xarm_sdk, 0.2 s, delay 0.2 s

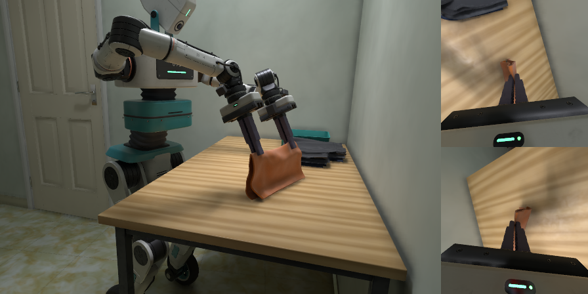R 583 -106 916, 45 -1 -89, -89 2 -45, 5. L 600 104 901, 46 -1 -89, 89 -2 46, 5. Base. Camera 997 -857 1120, -58 79 -22, 80 59 2
right.set_servo_cartesian([583.1, -106.2, 915.6, -153.2, -0.2, -91.5])
right.set_gripper_position(33)
left.set_servo_cartesian([599.9, 103.8, 900.5, 152.9, 0.1, 88.9])
left.set_gripper_position(32)
base.move(0.0, 0.0, 0.0)

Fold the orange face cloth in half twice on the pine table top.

right.set_servo_cartesian([563.0, -106.1, 902.6, -149.3, -0.1, -91.5])
right.set_gripper_position(45)
left.set_servo_cartesian([581.8, 103.9, 889.6, 149.1, -0.2, 88.8])
left.set_gripper_position(17)
